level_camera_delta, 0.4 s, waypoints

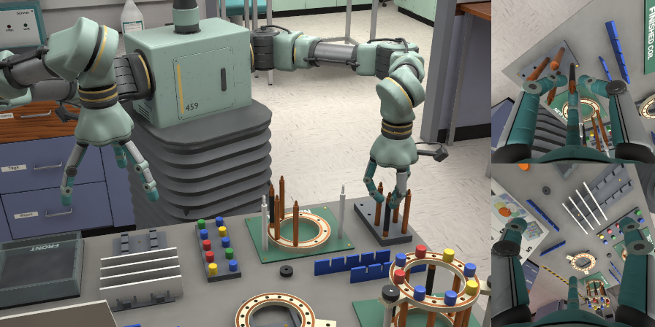R -242 458 810, 0 100 0, 85 0 53, 142, tips 0 -82 147, 71 41 147, -71 41 147. L 284 612 987, 0 100 0, 19 0 -98, 21, tips 0 18 146, 16 -10 146, -16 -9 147. Base. Camera 730, -2 47 88, 100 3 0

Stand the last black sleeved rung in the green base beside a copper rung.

R500500500500500500500 L501501501500500500501t500499500i500501500m500500500 B500500500
